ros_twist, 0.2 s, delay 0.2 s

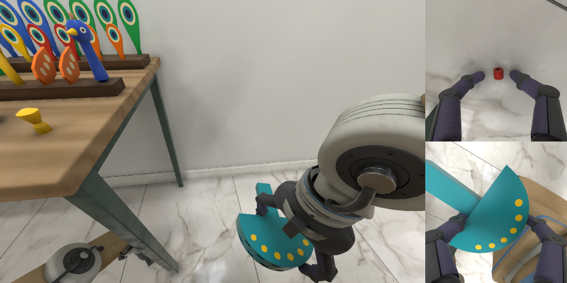R 295 -147 557, 0 0 -100, -91 -42 -1, 80, tips 0 -49 146, 0 48 146. L 426 265 17, 0 0 -100, 92 38 0, 38, tips 0 29 147, 0 -25 147. Base. Head -7 41. Camera 232 -11 867, 75 -9 -66, -12 -99 0

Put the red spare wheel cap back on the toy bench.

right_twist: {linear: {x: 0.000, y: 0.000, z: 0.000}, angular: {x: 0.00, y: 0.00, z: 0.00}}
right_gripper: {position: 0.065}
right_thumb: {thumb_x: 0.000, thumb_y: 0.000, thumb_z: 0.000}
right_index: {index_x: 0.000, index_y: 0.000, index_z: 0.000}
left_twist: {linear: {x: 0.003, y: -0.002, z: 0.007}, angular: {x: 0.00, y: 0.00, z: 0.00}}
left_gripper: {position: 0.038}
left_thumb: {thumb_x: 0.000, thumb_y: -0.016, thumb_z: -0.003}
left_index: {index_x: 0.000, index_y: 0.008, index_z: -0.002}
cmd_vel: {linear: {x: 0.000, y: 0.000}, angular: {z: 0.00}}
head: {pan: 0.00, tilt: 0.00}
